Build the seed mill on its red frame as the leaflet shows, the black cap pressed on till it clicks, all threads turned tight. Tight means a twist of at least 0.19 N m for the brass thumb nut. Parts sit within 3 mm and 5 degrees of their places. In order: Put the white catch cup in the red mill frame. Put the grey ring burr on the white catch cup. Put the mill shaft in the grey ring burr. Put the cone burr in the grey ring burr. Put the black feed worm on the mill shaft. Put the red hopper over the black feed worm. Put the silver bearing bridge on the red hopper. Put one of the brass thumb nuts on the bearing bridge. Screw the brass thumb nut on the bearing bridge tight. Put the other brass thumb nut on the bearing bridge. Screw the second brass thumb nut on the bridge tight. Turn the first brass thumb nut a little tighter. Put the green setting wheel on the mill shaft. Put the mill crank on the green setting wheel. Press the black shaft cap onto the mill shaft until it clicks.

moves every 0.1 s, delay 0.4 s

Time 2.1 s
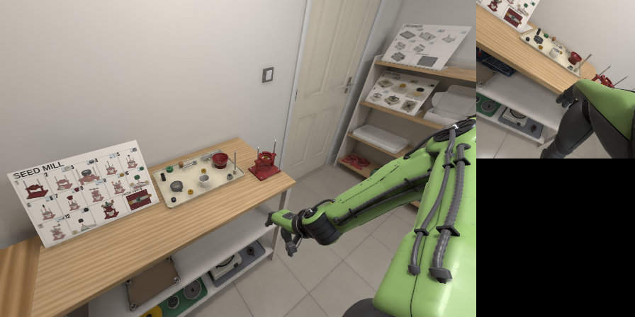C537 R535650339500600500454500589096t515488623i521606624m504606625r487607622e595546314

hold
R498496501501502503500
R496490502504504507500
R494485503506506510500
R491482504507508512500
R490482506507509513500
R490483509508509513500
R491485513508509513500
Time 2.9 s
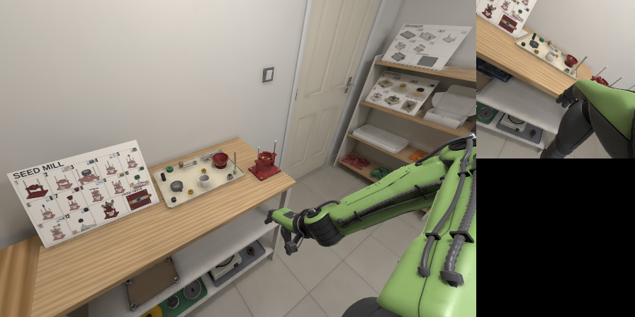C537 R534647340493600504458494591096t515488623i521606624m504606625r487607622e600549310

R493487515507509513500
R494490516507510512500
R493493518507512511500
R493496520505513511500
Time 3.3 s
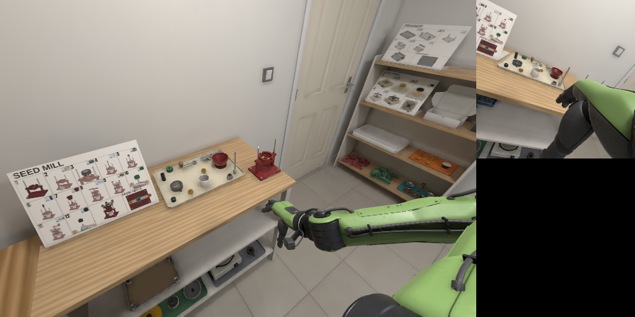C537 R529639344476596516473477594096t515488623i521606624m504606625r487607622e610564295

R491499521504512512500
R489504522502512511500
R486509523500513511500
R480515523498513512500
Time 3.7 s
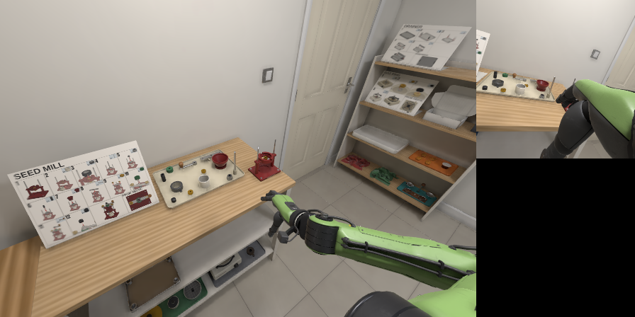C537 R526636352464588530494465594096t515488623i521606624m504606625r487607622e611590280

R473521522495511512500
R467524519493509511500
R462525516491507510500
R459524511490504508500
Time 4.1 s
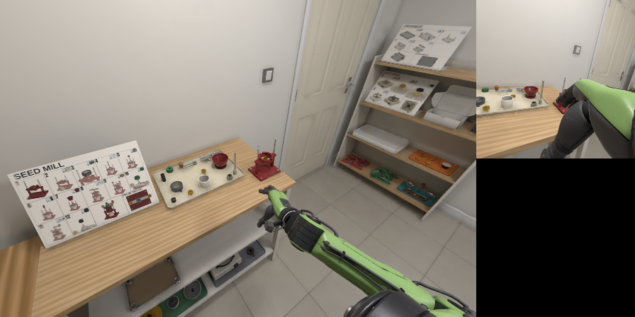C537 R520638361456581539517465592096t515488623i521606624m504606625r487607622e596615272

R458522506490502507500
R459519502491500506500
R462516499492499505500
R467513498493499504500
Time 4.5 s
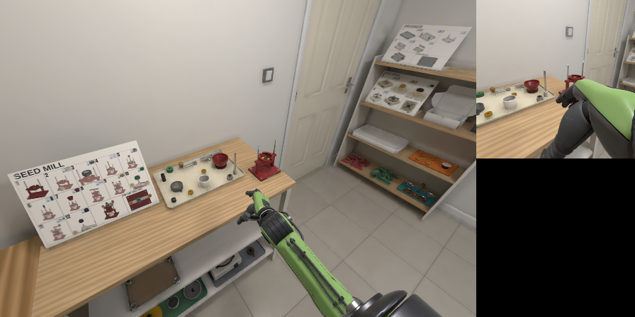C537 R505649369448578535533480592096t515488623i521606624m504606625r487607622e568635270

R471510498495498503500
R480506498497499502500
R491502499
hold
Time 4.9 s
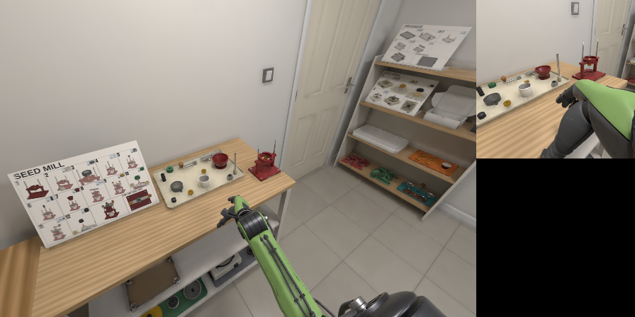C537 R488657369441577525534495594096t515488623i521606624m504606625r487607622e546640271

R501500499500500500500
hold
R500500500m500498500
Ri498500500m500481499r500489501
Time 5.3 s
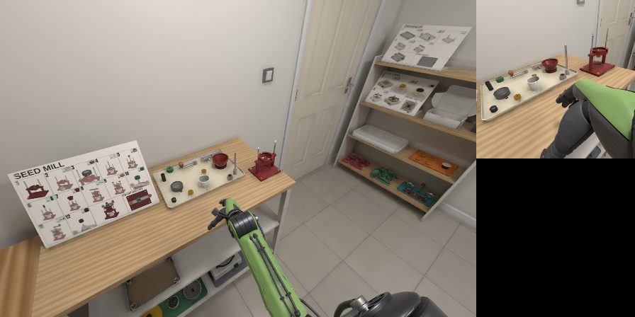C537 R481659369439576521532500595096t515488623i521606624m504606625r487607622e538641272

Ri496500500m500456485r500458494
Ri495500500m502444462r502436467
Rm502458456r503448447
Ri498500500m502481468r502476456
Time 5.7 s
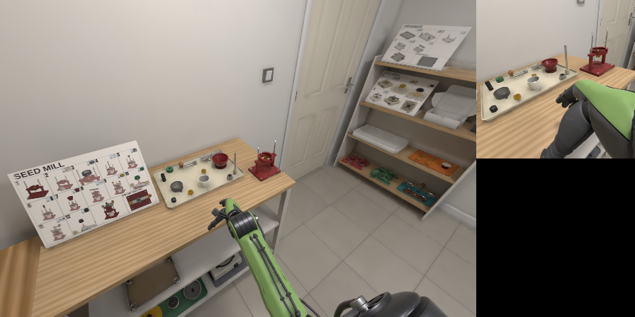C537 R481659369439577521532500595096t515488623i521606624m504605625r487607622e538641272

Rr501496478
Rm500499493r500499493
Rm500500495r500500495
B505500500
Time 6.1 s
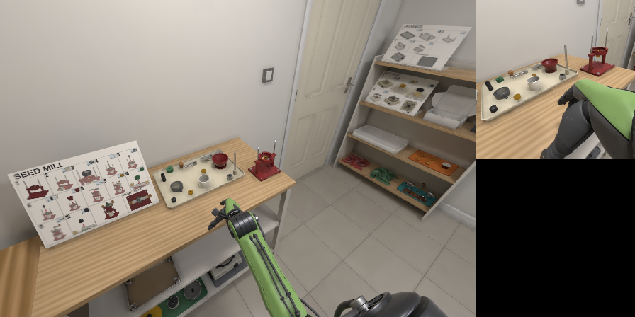C537 R481659369439576521532500595072t515488623i516604624m506546586r490540581e538641272

B516500500
B525500500
B525500501
B515500500
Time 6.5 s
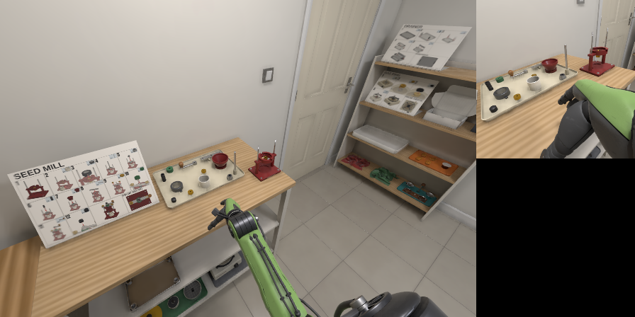C537 R481659369439576521532500595072t515488623i516605624m506544575r490540567e538641272

B511500498
B519500495
B534500491
B548499488
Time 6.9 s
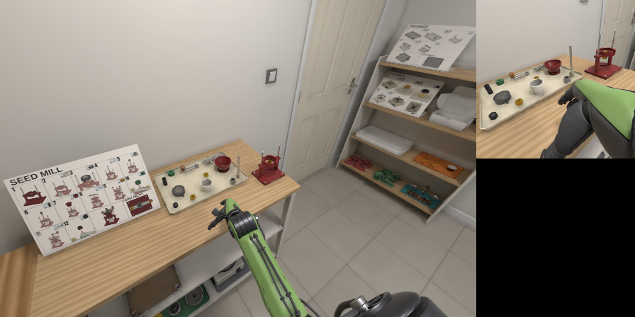C538 R481659368439577521532500595072t515488623i516605624m506544574r490540566e539641269

B556499485
B557499486
B553499487
B545500489
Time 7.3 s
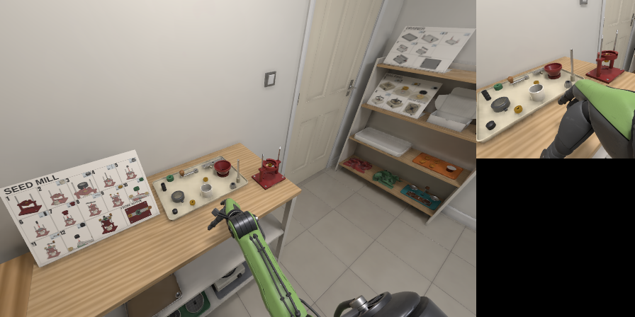C537 R481658370439576521532499595072t515488623i516605624m506544574r490540566e538641272

B533500492
B518500495
hold
hold
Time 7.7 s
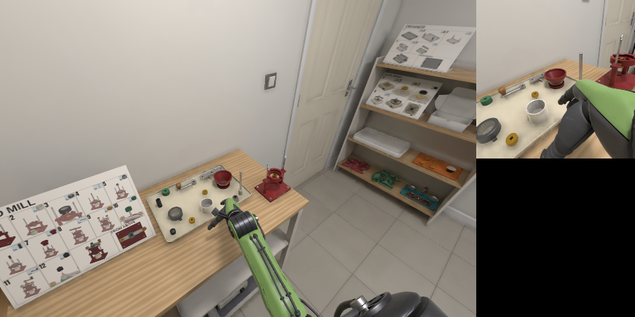C537 R481659369439577521532500595072t515488623i516606624m506544574r490540566e539641269

hold
hold
hold
hold
